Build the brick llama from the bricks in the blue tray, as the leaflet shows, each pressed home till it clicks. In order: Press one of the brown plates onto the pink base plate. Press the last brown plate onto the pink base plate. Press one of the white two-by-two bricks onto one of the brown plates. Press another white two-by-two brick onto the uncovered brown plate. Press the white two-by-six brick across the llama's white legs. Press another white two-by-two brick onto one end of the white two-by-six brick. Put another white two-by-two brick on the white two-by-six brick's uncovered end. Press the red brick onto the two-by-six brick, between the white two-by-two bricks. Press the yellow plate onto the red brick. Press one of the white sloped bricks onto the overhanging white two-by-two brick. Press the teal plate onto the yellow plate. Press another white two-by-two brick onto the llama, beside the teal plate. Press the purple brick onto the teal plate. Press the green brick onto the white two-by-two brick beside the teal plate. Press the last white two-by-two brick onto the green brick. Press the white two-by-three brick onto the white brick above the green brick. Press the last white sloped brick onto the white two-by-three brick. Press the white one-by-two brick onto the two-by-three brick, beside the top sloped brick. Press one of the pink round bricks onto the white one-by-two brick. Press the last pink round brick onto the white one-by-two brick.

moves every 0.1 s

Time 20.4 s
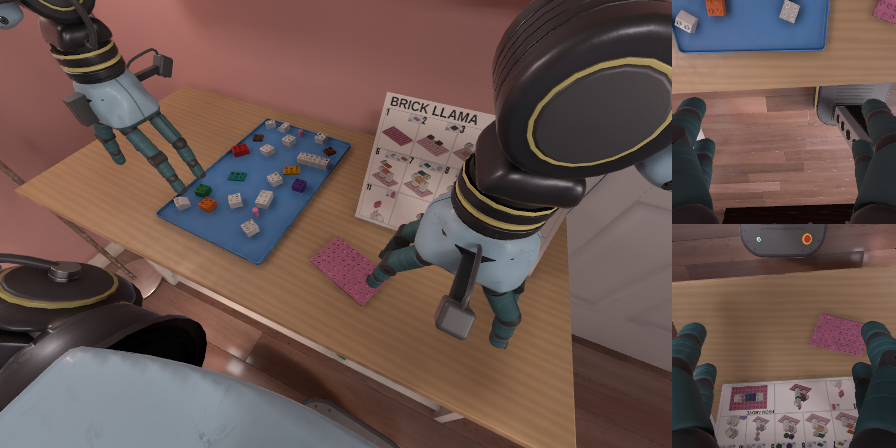C552 R526570282500600500412500548112t519434631i519566631m481566631r481434631e596527254 L431570334500600500588500453112t519566631i519434631m481434631r481566631e389518270

R501500498 L500499498t500499500i500501500m500501500r500499500
R507501498 L504504499500506500500t500488500i500512500m500512500r500488500
R518504497 L509513499500515501500
R535508497 L517525500501529501500t500489500i500511500m500511500r500489500
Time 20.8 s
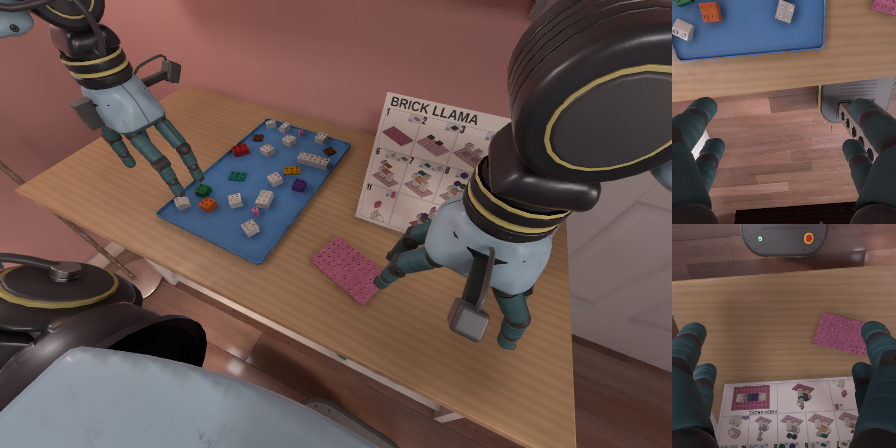C552 R530571282500600500412500548112t519434631i519566631m481566631r481434631e598528253 L432573334499600500583500444095t519555631i519444631m481444631r481556631e389519271

R551512496 L525536501501542502500t500489500i500511500m500511500r500489500
R564515495 L532544502501552502500t500489500i500511500m500511500r500489500
R570516494 L536548502500557502500t500489500i500511500m500511500r500489500
R571516494e534520448 L538549503500559502500t500500499i500501500m500501500r500499500
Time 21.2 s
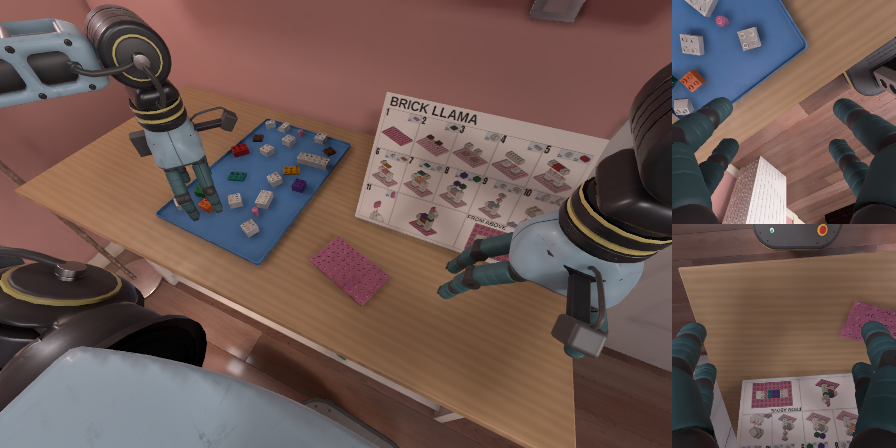C552 R550576281499600500412499548112t519434631i519566631m481566631r481434631e611535240 L442588335497600501536502407072t519543631i519455631m481455631r481545631e388526281

R567516494e527517449 L539550504500559502500t500492500i500513500m500513500r500487500
R556513494 L539549504500558502500t500497500i500504500m500504500r500496500
R544510495 L540547503500555503500
R528506497 L535540503500547502500t500493499i500510499m500510499r500490499
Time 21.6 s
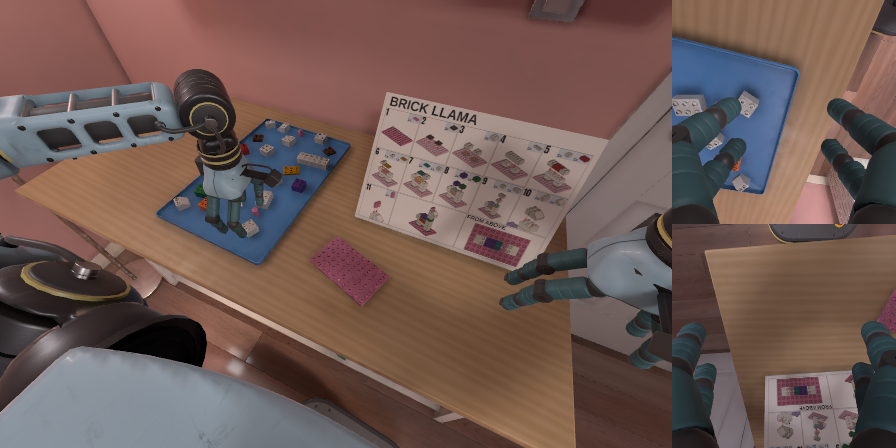C552 R567580279499600500412499548112t519434631i519566631m481566631r481434631e618540224 L454603337495600502477501403063t519540631i519460632m481460632r481540632e391543297

R515503498 L528531502500537502500t500501500i500500499m500500499r500500499
L518520501500524501500t500501500
R501500498 Lr500505500
Li500497500m500497500
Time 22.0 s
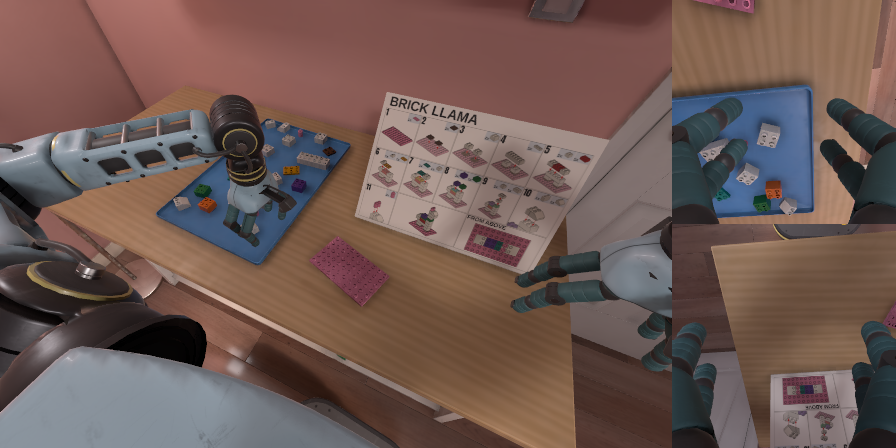C552 R571581279500600500412500548112t519434631i519566631m481566631r481434631e619541221 L461612338494600503445500416062t519540631i519461631m481461631r481539631e395558304

hold
hold
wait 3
R500499498 L499499498
hold
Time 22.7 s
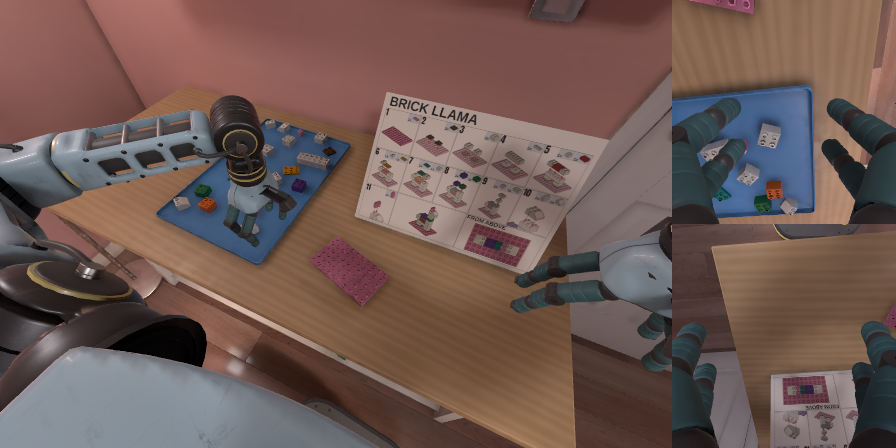C552 R571581279500600500412500548112t519434631i519566631m481566631r481434631e619541222 L461612338494600504445500417063t519540631i519460631m481460631r481540631e395558304

hold
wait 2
R500497499 L500497499
R500490499e500490501 L500490499e501493501
R500481499e500480500 L500480499e501483501
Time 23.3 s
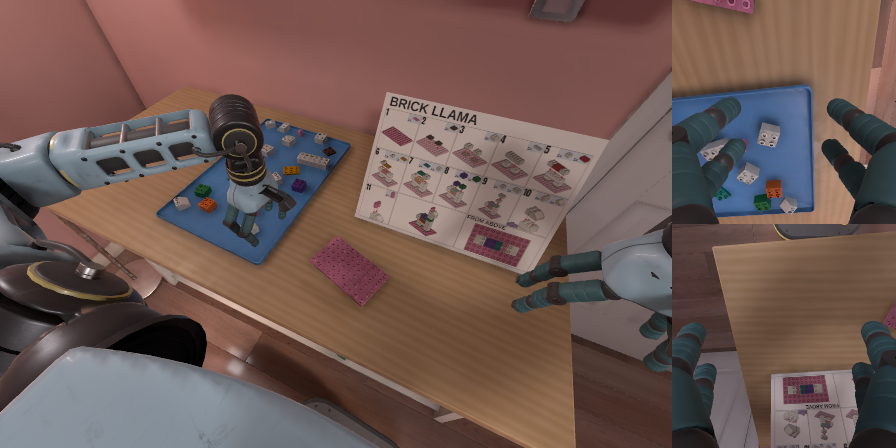C552 R571580279500600500412500548112t519434631i519566631m481566631r481434631e619541222 L461611338494600504445500416063t519540631i519460631m481460631r481540631e395557304

R500472499e500473501 L500472498e501476501
R500468498e500471501 L500467498e501473501
R500466498e499470501 L500466498e501472501
R500471499e500473501 L500471499e501475501
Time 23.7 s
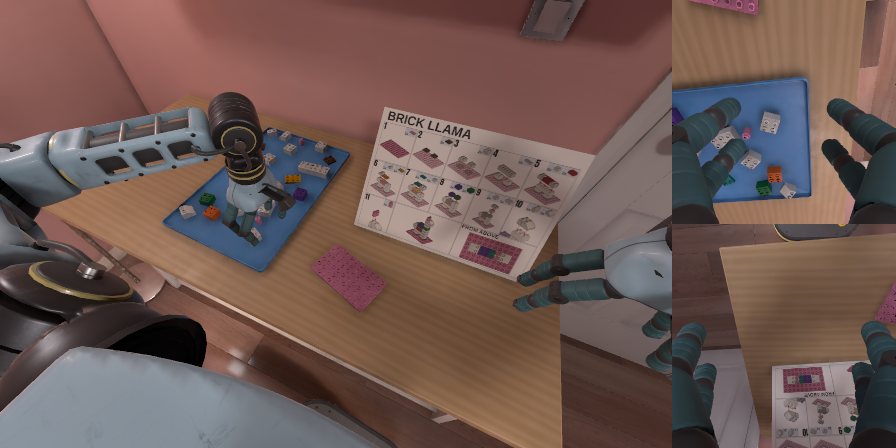C552 R571579279500600500412500548112t519434631i519566631m481566631r481434631e619540222 L461610338494600504445500416063t519540631i519460631m481460631r481540631e395557304

R500477499e500475500 L500477499e501476501
R500486499e500482500 L500485500e501482501
hold
hold
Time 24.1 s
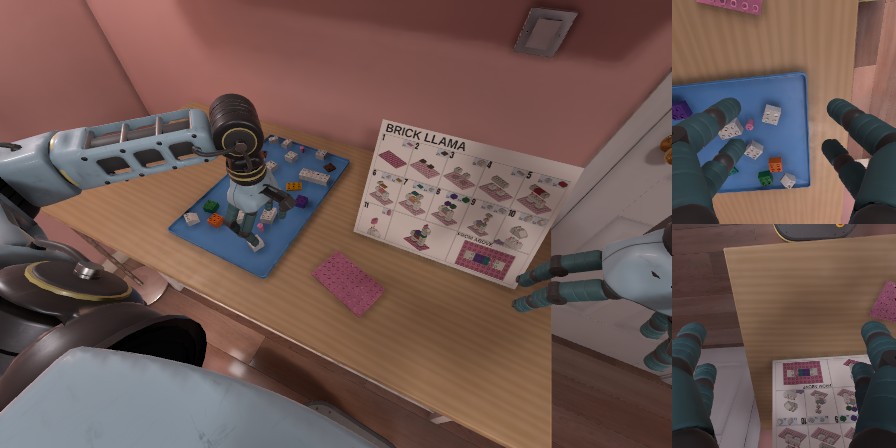C552 R571580279500600500412500548112t519434631i519566631m481566631r481434631e619540221 L461611338494600504445500416063t519540631i519460631m481460631r481540631e395557304

R500499499
hold
hold
hold
B499503497
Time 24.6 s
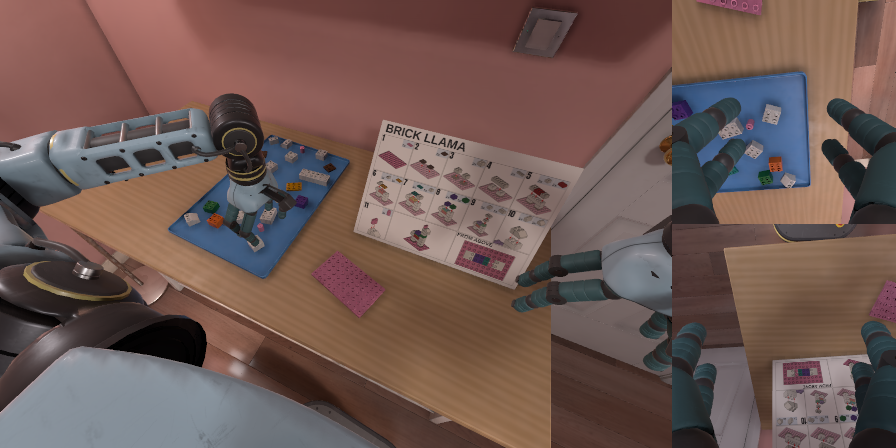C552 R571580279500600500412500548112t519434631i519566631m481566631r481434631e619540222 L461611338494600504445500416063t519540631i519460631m481460631r481540631e395557304

B497509490
B494517481
L497500499 B491525472
B488533464
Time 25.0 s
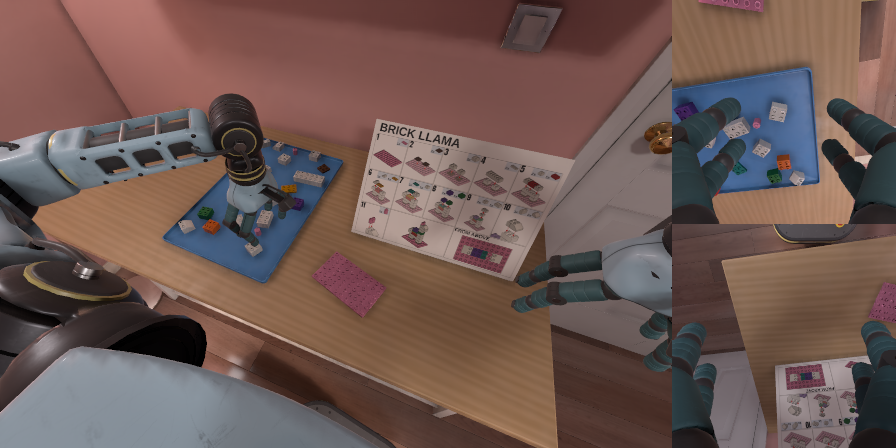C552 R571580279500600500412500548112t519434631i519566631m481566631r481434631e620540223 L461611338494600504445500416063t519540631i519460631m481460631r481540631e394557302

B486540457
B484546449
B483552443
B482557438
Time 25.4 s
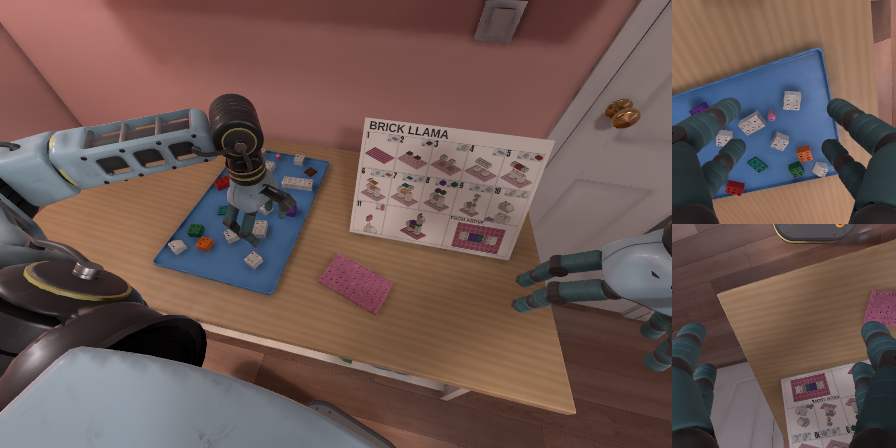C552 R571580279500600500412500548112t519434631i519566631m481566631r481434631e622540224 L461611338494600504445500416063t519540631i519460631m481460631r481540631e396557301

B480561433
B479564430
B479566428
B480567427
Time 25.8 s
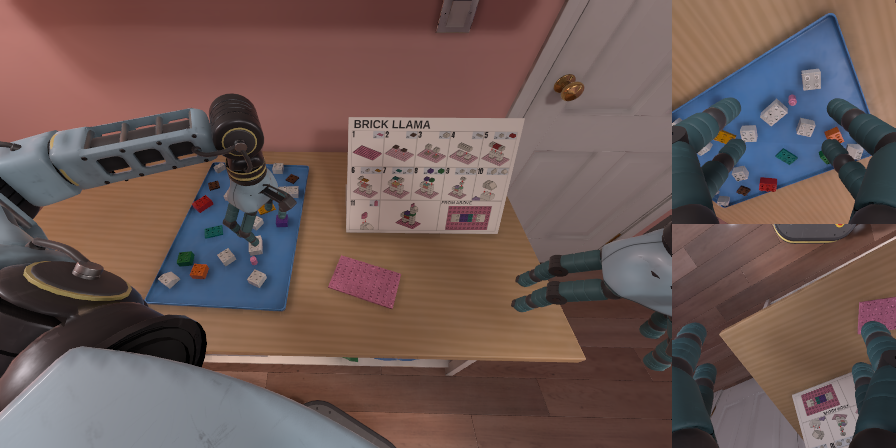C552 R571580279500600500412500548112t519434631i519566631m481566631r481434631e623541225 L461611338494600504445500416063t519540631i519460631m481460631r481540631e396557301

B480566427
B479565429
B480563432
B481560435
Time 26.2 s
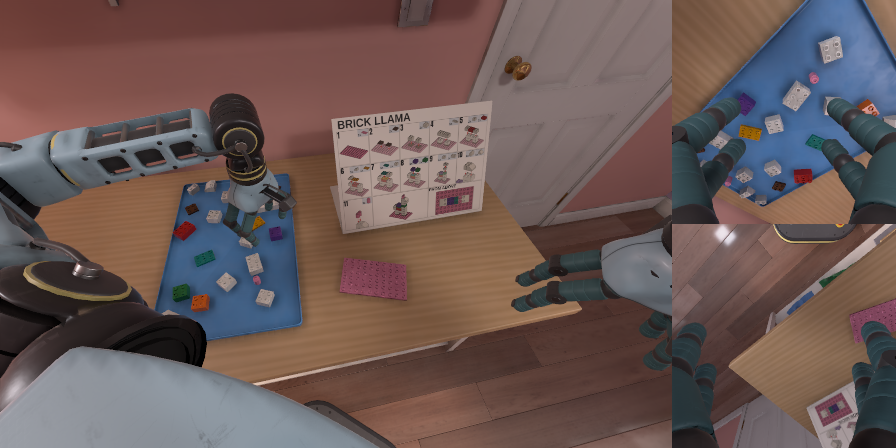C552 R571580279500600500412500548112t519434631i519566631m481566631r481434631e619541222 L461611338495600504445500416063t519540631i519460631m481460631r481540631e395557304

B482555440
B483549445
B485544452
B487537459
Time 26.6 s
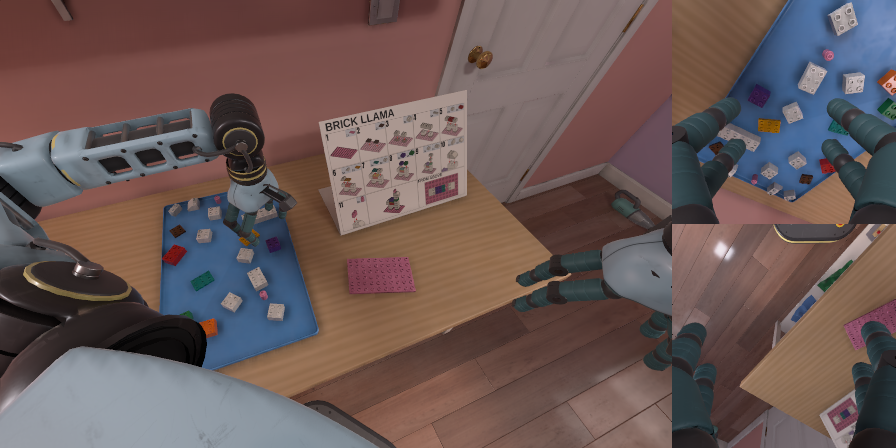C552 R571580279500600500412500548112t519434631i519566631m481566631r481434631e620541222 L462611338495600503445500416063t519540631i519460631m481460631r481540631e396557304

B490530467
B492522476
B495514485
B498506493
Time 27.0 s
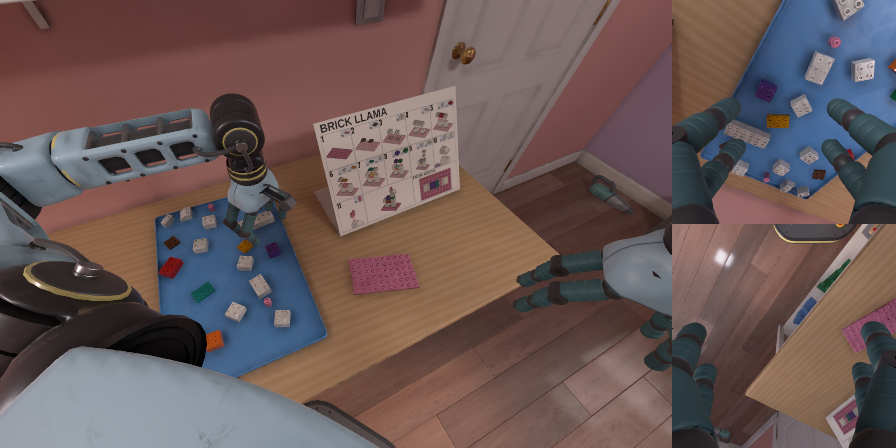C552 R572580279500600500412500548112t519434631i519566631m481566631r481434631e621541221 L462611338495600504445500416063t519540631i519460631m481460631r481540631e396557303

hold
hold
hold
hold
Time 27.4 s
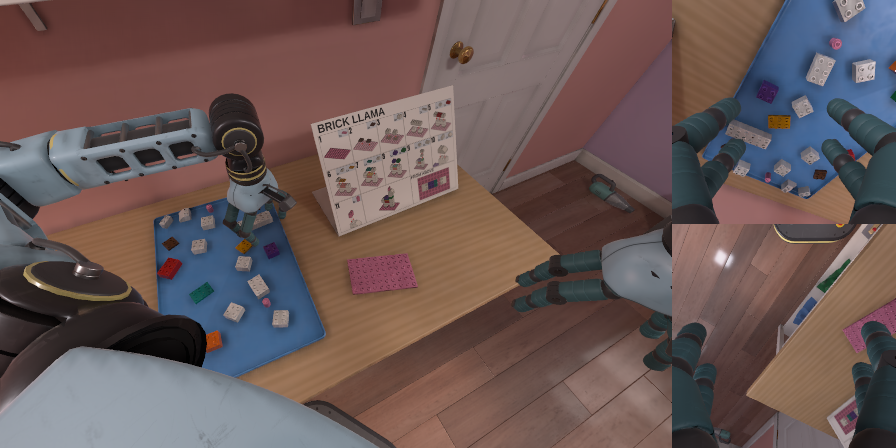C552 R571580279500600500412500548112t519434631i519566631m481566631r481434631e619540222 L461611338494600504445500416063t519540631i519460631m481460631r481540631e394557304

L488498501499494500500t500495500i500505500m500505500r500495500
L476498504498487501500t500488500i500512500m500512500r500488500
L457505508497477502500t500488500i500512500m500512500
L442515510496469503500t500488500i500512500m500512500r500488500
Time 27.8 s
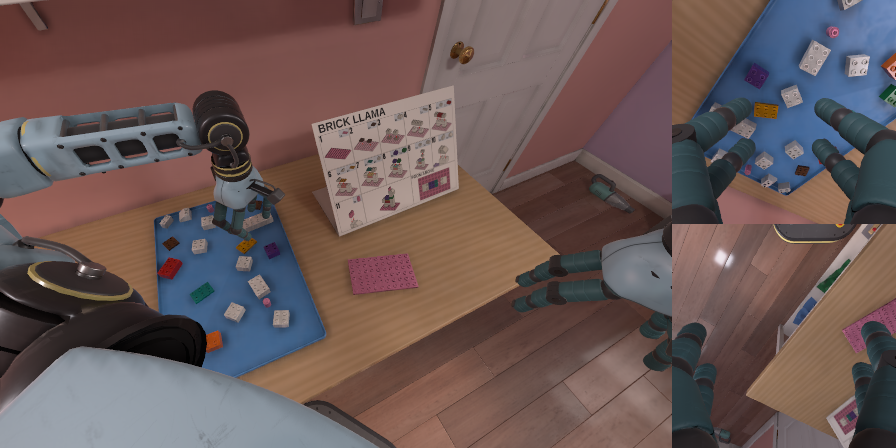C552 R571580279500600500412500548112t519434631i519566631m481566631r481434631e619540221 L455611339493600501456498410046t519530631i519468631m481468631r481532631e392550300

L432523512496463505500t500489500i500512500m500512500r500488500
L428526513496461506500t500496499i500505499m500505499r500494499
L428527513496461507500t500488496i500519494m500519494r500481494
L428528514497461508500t500497499i500504499m500504499r500495499
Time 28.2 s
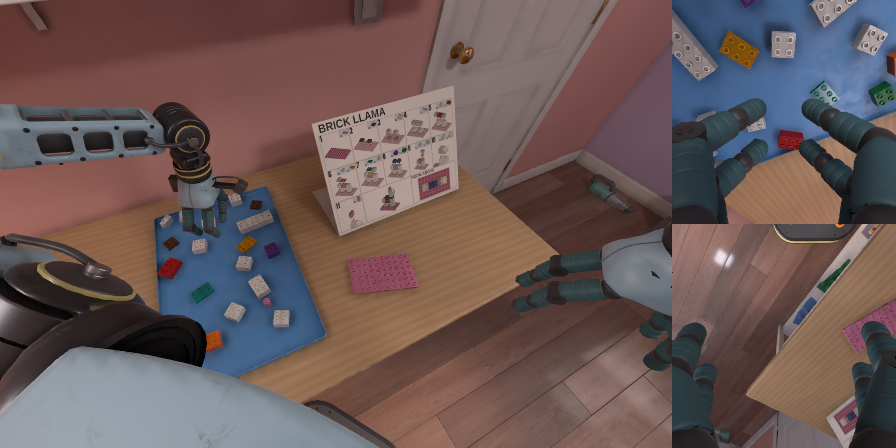C552 R571580279500600500412500548112t519434631i519566631m481566631r481434631e619540222 L428621344489599490505490401019t519518629i519483629m481483629r481517629e390538295

L429528514498461509500t500488496i500517494m500517494r500483494
L430529513498461511500t500504502i500495502m500495502r500504502
L431528513498461512500t500496499i500508498m500508498r500492498
L433529513498461513500t500506503i500492504m500492504r500508504
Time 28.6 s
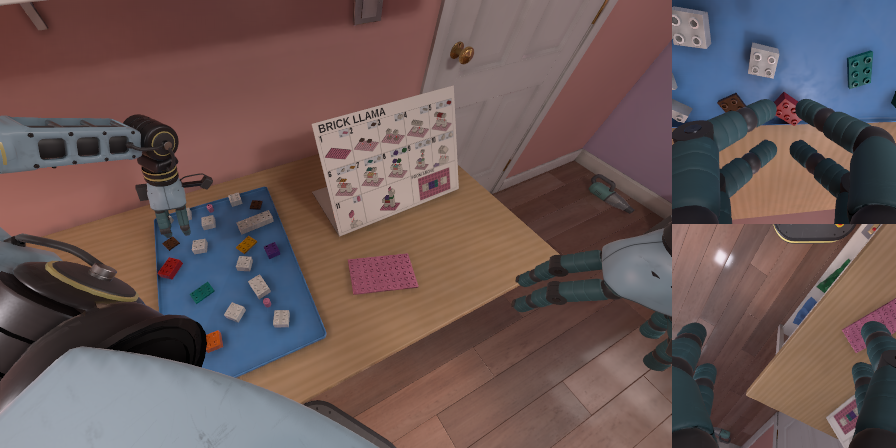C552 R571580279500600500412500548112t519434631i519566631m481566631r481434631e619541221 L404631349485597480550491414011t519515629i519488628m481488628r481512628e391540296

L437529513499463513500
L443529512500466512500
L458528508500475510500
L475525503500485507500r500502500
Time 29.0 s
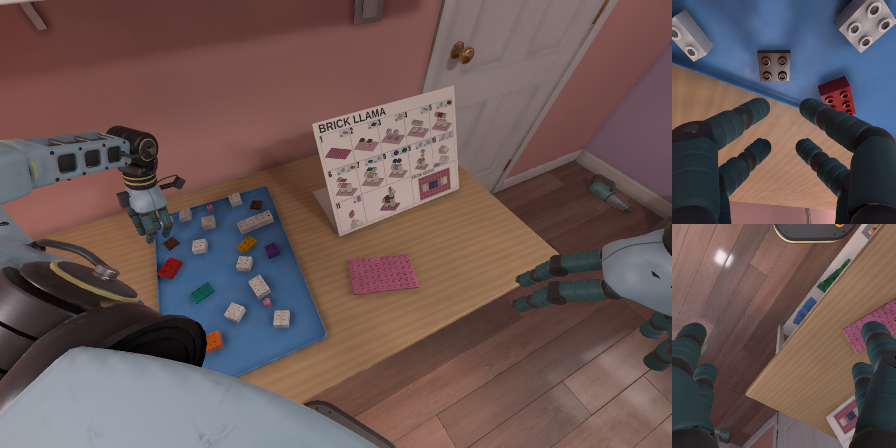C552 R571580279500600500412500548112t519434631i519566631m481566631r481434631e619540221 L386640353482594473579497439021t519519631i519481631m481481631r481518631e392552300

L489517500500493505500
hold
hold
hold
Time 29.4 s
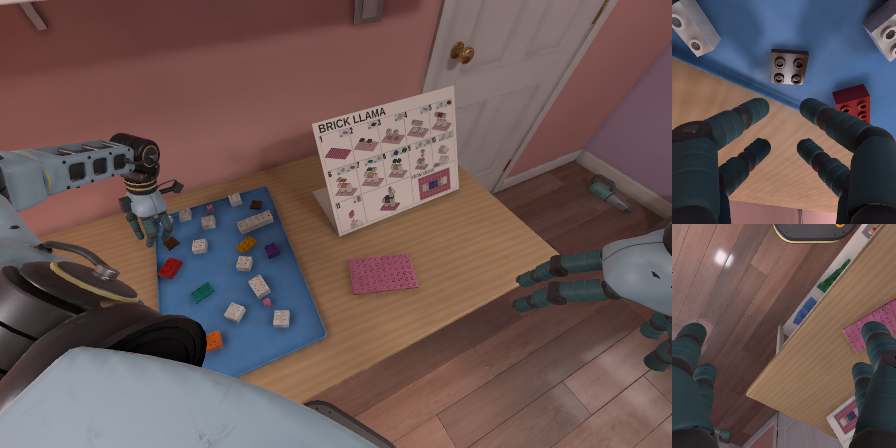C552 R571580279500600500412500548112t519434631i519566631m481566631r481434631e619540221 L384644353480594472581500442022t519519631i519481631m481481631r481519631e393557301

hold
hold
L501499499
L502499500
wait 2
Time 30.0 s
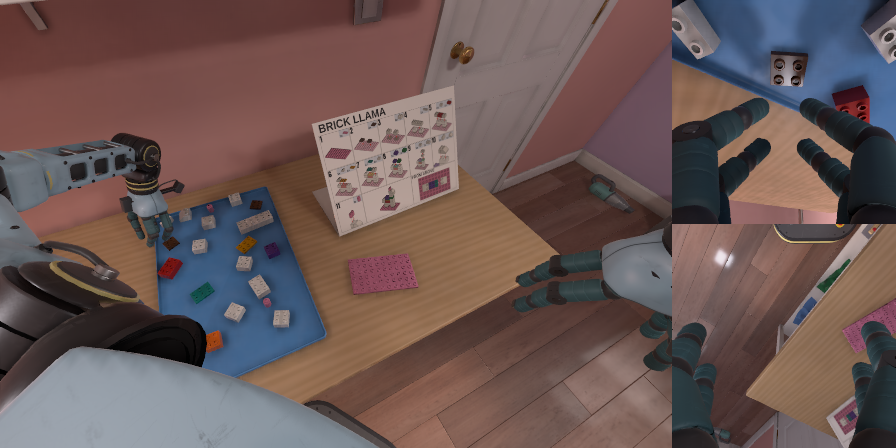C552 R571580279500600500412500548112t519434631i519566631m481566631r481434631e619540221 L384644354480594472581500442022t519519631i519481631m481481631r481519631e393557301

hold
hold
L502508498501503500500
L504517498501506500500
L504522498501506500500
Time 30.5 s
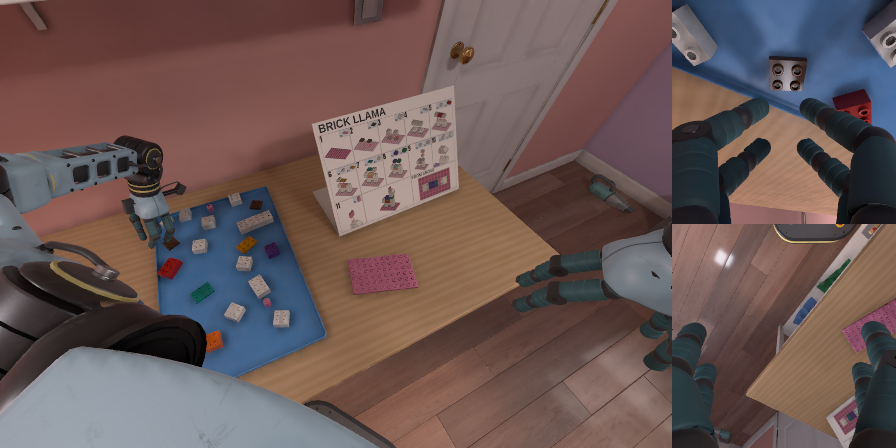C552 R571580279500600500412500548112t519434631i519566631m481566631r481434631e619540221 L385646354479594473580500439022t519519631i519481631m481481631r481519631e393558301

L503521499
L501516499
L501510499t500495500i500505500m500505500r500495500
L500505499
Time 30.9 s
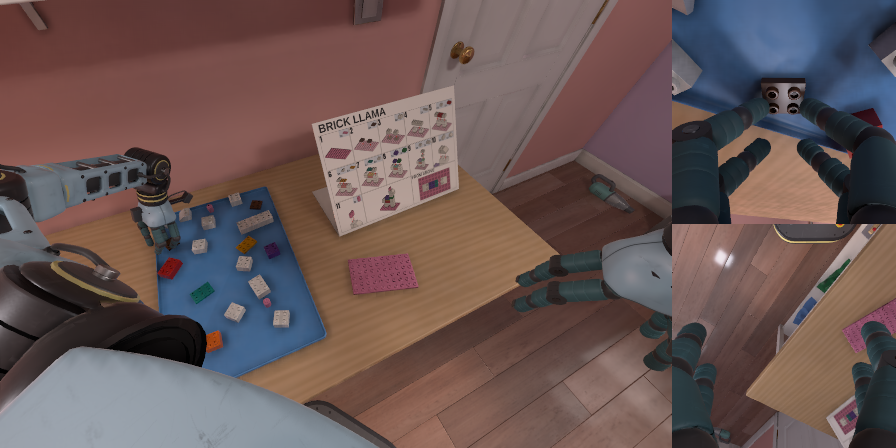C552 R571580279500600500412500548112t519434631i519566631m481566631r481434631e619540221 L385653354478594474578500437021t519518631i519482631m481482631r481518631e395562302

Lt500495500i500505500m500505500r500495500
Lt500493498i500510497m500509497r500492497
Lt500486494i500521491m500518492r500482492
Lt500491497i500514495m500510496r500490496
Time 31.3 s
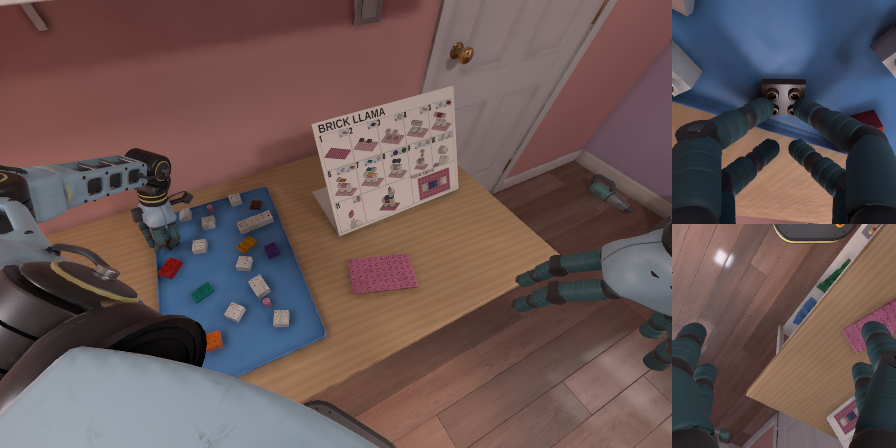C552 R571580279500600500412500548112t519434631i519566631m481566631r481434631e619541222 L385653354478594474578501437013t518514631i519485631m481492629r481509629e394563302

Lt500492497i500514495m500507497r500493497
L500501499t500491497i500515494m500505498r500495498
L500498499t500490496i500516493m500507497r500493497
L501486499t500489496i500518493m500508497r500492497
L505474498500499500500t500488495i500519492m500509496r500491496
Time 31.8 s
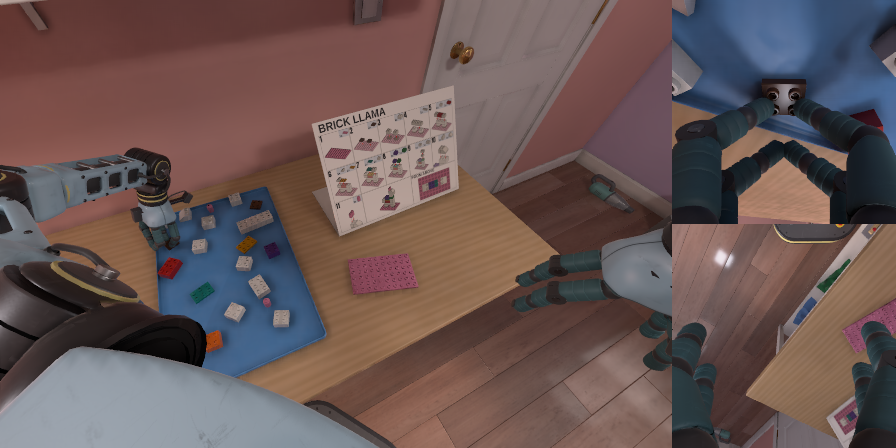C552 R571580279500600500412500548112t519434631i519566631m481566631r481434631e619540221 L385652354478594474578501437013t518514631i519485631m481494628r481506628e394562301

L527469493500495499500t500487495i500520491m500510495r500490495
L554473488501491499500t500486494i500521490m500511494r500489494
L575482485501488499500i500523490m500512494r500488494
L585490484501486499500t500485494i500524489m500513493r500487493
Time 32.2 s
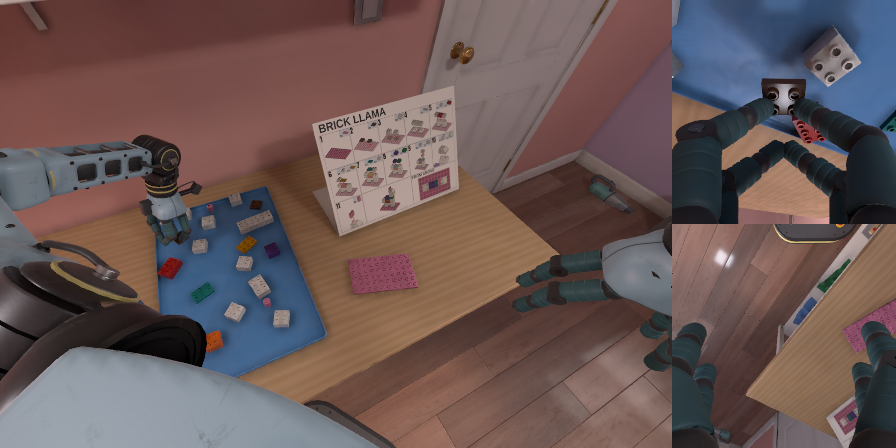C552 R571580279500600500412500548112t519434631i519566631m481566631r481434631e619540222 L399643352481595474582501443013t518514631i519485631m481494628r481506628e393555301

L588496484500485499500t500484493i500525488m500514492r500486492
L589498484500484499500t500483492i500526487m500515491r500485491
L589498484500484499500t500482492i500527486m500516491r500484491
L589498484501485499500t500482491i500528485m500517490r500483490
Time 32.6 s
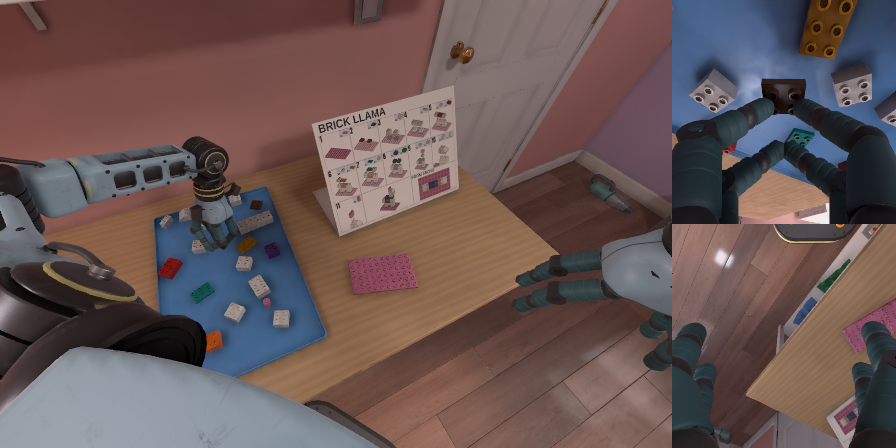C552 R571580279500600500412500548112t519434631i519566631m481566631r481434631e619540221 L425642347485595472590501457013t518514631i519485631m481495628r481505628e396563303

L589498484500485499500t500481491i500529484m500518489r500482489e528538517
L589498484500485499500t500480490i500530483m500519488r500481488
L590498485500485499500i500532482m500520487r500480488
L590498485500485499500t500479489i500533481m500521486r500479487
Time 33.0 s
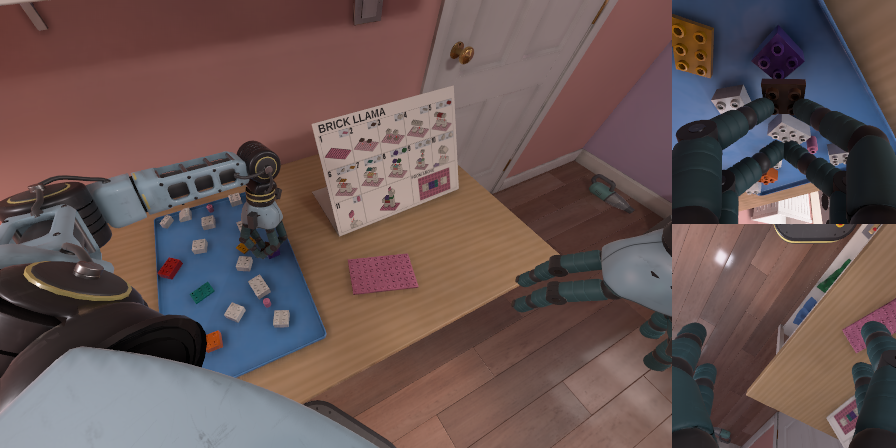C552 R571580279500600500412500548112t519434631i519566631m481566631r481434631e619540221 L459642341492595469597501475013t518514631i519485631m481495628r481505628e407577309

L589498485500485499500t500478489i500534480m500522486r500478486
L589497484500485499500t500477488i500535479m500523485r500477485
L588498484499485499500
L588498485499485499500t500476487i500537477m500525483r500475483
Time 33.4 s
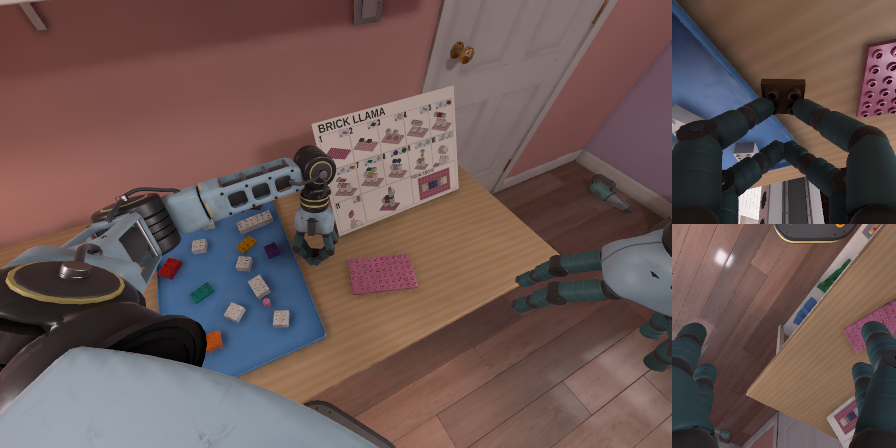C552 R571580279500600500412500548112t519434631i519566631m481566631r481434631e619540221 L490642337497595468600500493013t518514631i519485631m481495628r481505627e426588315

L586500485499486499500t500475487i500538476m500526482
L580502486500487499500t500475486i500538474m500526481r500474481
L560509489500490499500t500474485i500539473m500527480r500473480
L536515493500493499500
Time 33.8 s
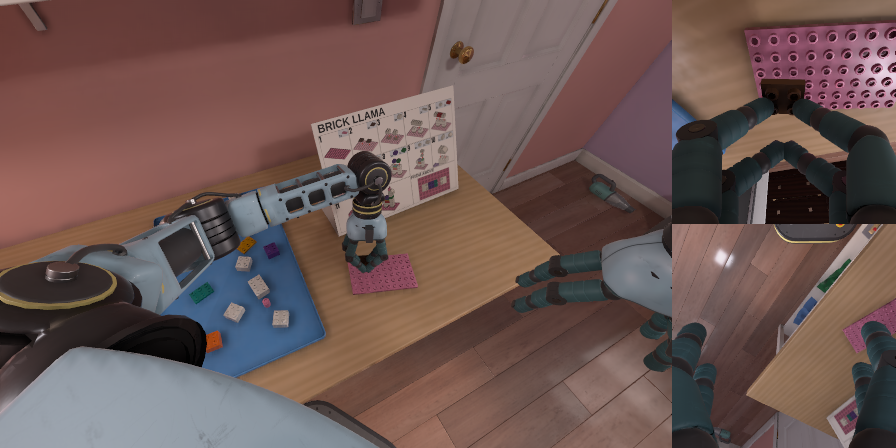C552 R571580279500600500412500548112t519434631i519566631m481566631r481434631e619540221 L517643332502594466600501508013t518514630i519485631m481495627r481505627e447592317

L516514497
hold
hold
Lt500479490i500533481m500521487r500479487
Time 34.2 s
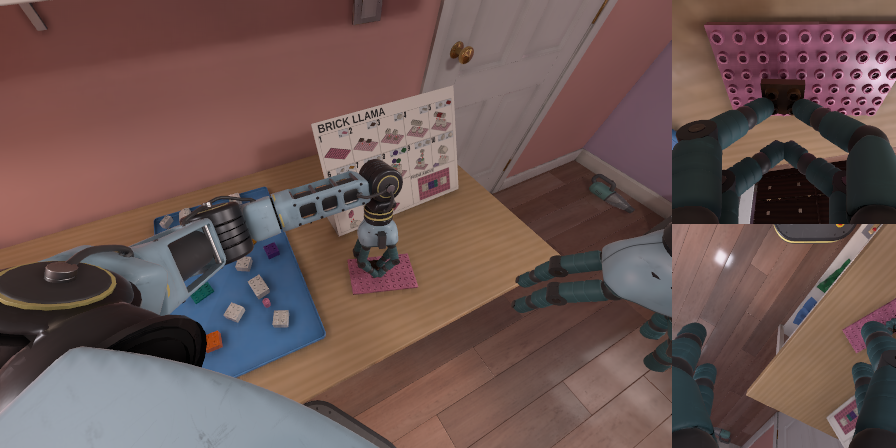C552 R571580279500600500412500548112t519434631i519566631m481566631r481434631e619540221 L521646332504594466599500511013t518514630i519484631m481495627r481505627e451593316

Lt500485494i500525488m500513493r500487493
Lt500488496i500521491m500509496r500491496
Lt500488495m500509495
hold
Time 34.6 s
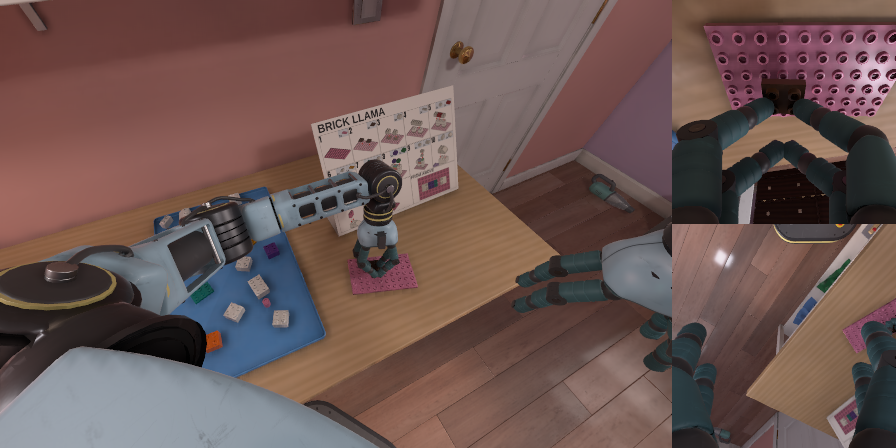C552 R571580279500600500412500548112t519434631i519566631m481566631r481434631e619540221 L521646332504594466599500511013t518514631i519485631m481494628r481506628e450593316

L498500499
hold
L498500499
hold
hold
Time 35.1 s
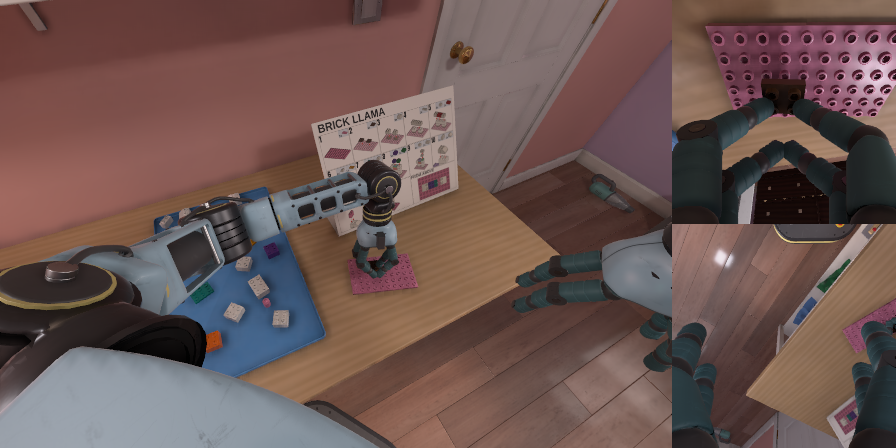C552 R571580279500600500412500548112t519434631i519566631m481566631r481434631e619540221 L521646332504594466599500511013t518514631i519485631m481494628r481506628e450593316

hold
L496505499498499501500
L494510498496499502500
L494512497496499502500
L496510498
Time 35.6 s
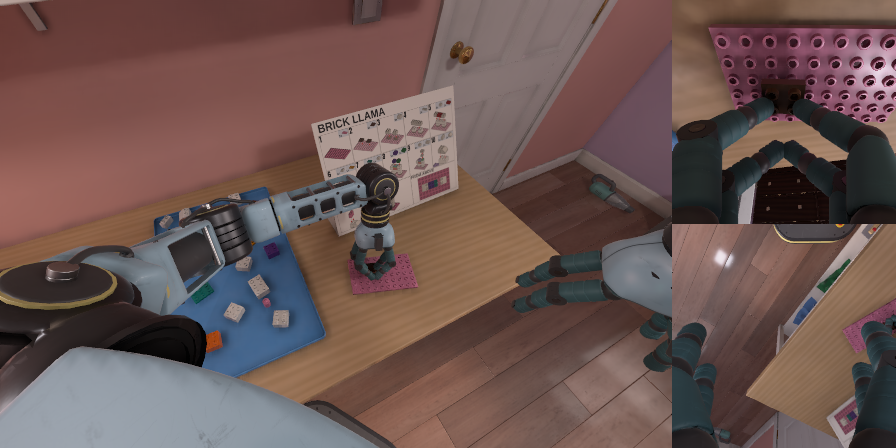C552 R571580279500600500412500548112t519434631i519566631m481566631r481434631e619540221 L520649331503593463599502512013t518514631i519485631m481494628r481506628e450593316

L499507498
hold
L500502498
L498501498
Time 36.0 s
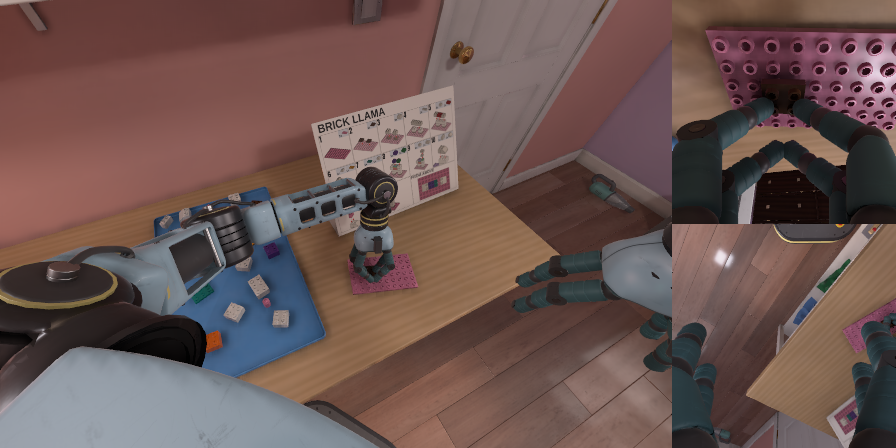C552 R571580279500600500412500548112t519434631i519566631m481566631r481434631e619540221 L519651331503593462599502512013t518514631i519485631m481494628r481506628e451594316

L499500498
L500500498
L500500498
L499501498
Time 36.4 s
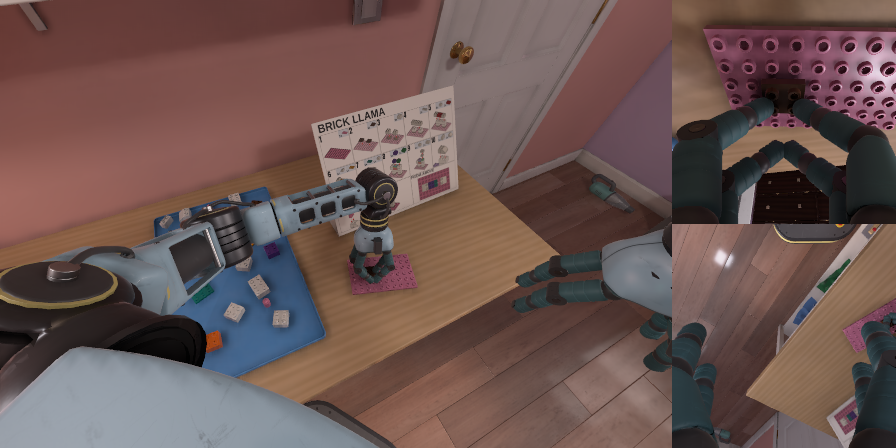C552 R571580279500600500412500548112t519434631i519566631m481566631r481434631e619540221 L519651330503593463599502512013t518514631i519485632m481494628r481506628e451594315

L499504498
L499506499t500486494i500523489m500512494r500488494
L499509498t500484492i500526486m500515491r500485491
L499511497t501481491i500530484m500519489r500481489
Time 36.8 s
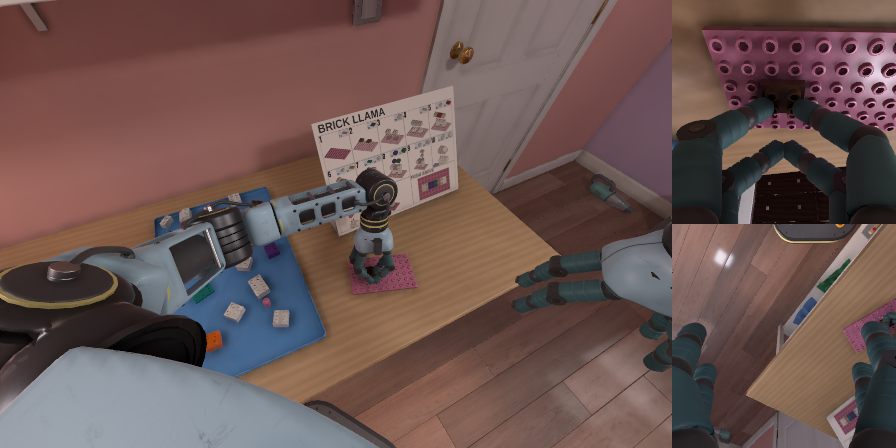C552 R571580279500600500412500548112t519434631i519566631m481566631r481434631e619541222 L520652331503593463599502512013t518514630i519485631m481494628r481506628e451594316

L499510497t501479489i500533480m500522486r500478486
Lt501477488i500537477m500525483r500475483e503506496
Lt500474486i500540474m500528480r500473480
hold
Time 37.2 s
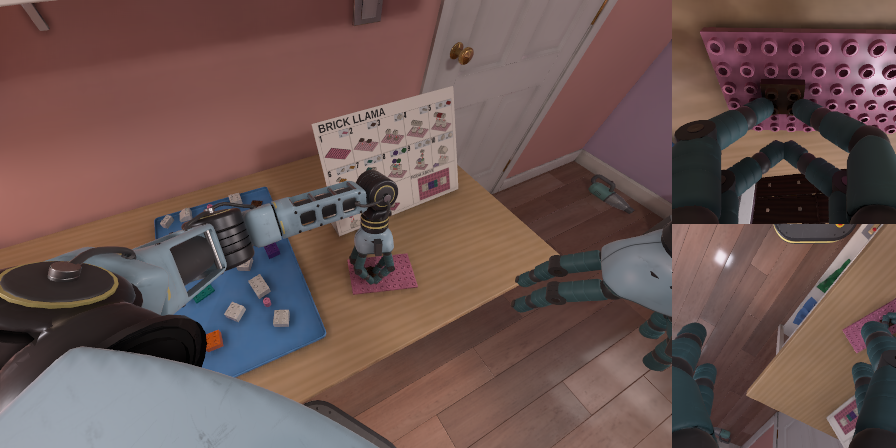C552 R571580279500600500412500548112t519434631i519566631m481566631r481434631e619541222 L520652331503593464599502512013t518514630i519484631m481495628r481505628e451595316

hold
hold
L499504498499500500500t500477488i500536477m500524483r500476483
L498500499500500500500t500488495i500522489m500510494r500490494
L498499500t500502500i500502498m500491502r500509502
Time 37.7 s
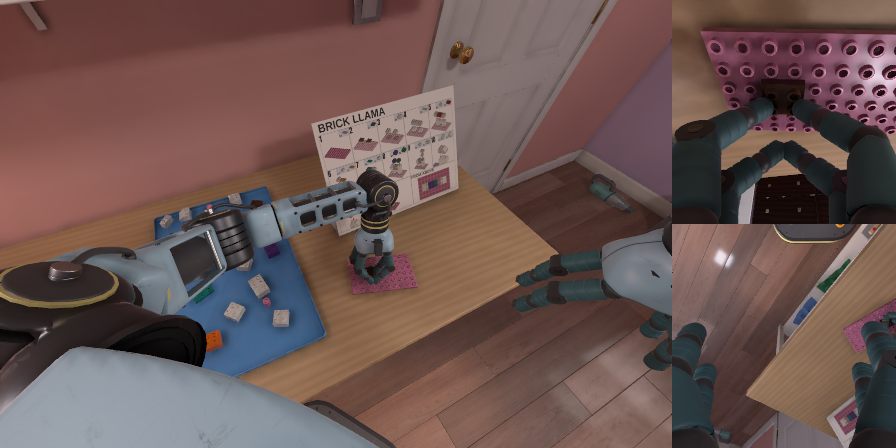C552 R571580279500600500412500548112t519434631i519566631m481566631r481434631e619540222 L520652331502593464599502512013t518514630i519484631m481495628r481505628e451595315

L498497500t500507501i500495500m500484503r500516503
L496486500500498501500t501508501i500494500m500485503
L491476501502492502500t501507501i500493501
L475474507505476508500t500503500i500496500r500505501
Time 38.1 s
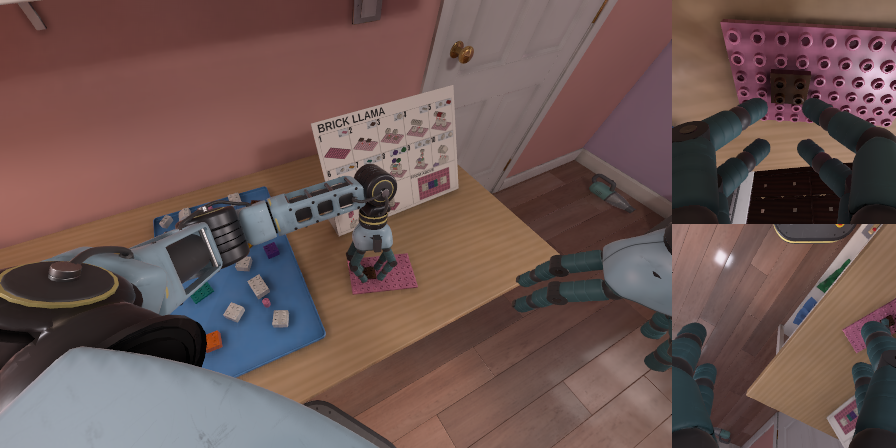C552 R571580279500600500412500548112t519434631i519566631m481566631r481434631e619540221 L518647331503594466598504518026t519522631i519479631m481480631r481520630e449594315

L456481514509460513500t500499500i500501500m500500501r500501500
L442489520511448515500t500495498i500508498m500507498r500493498
L436495523512443515500t500497500i500502500m500501500r500499500
L435498526512441513500t500494499i500508498m500509497r500491498e447493486
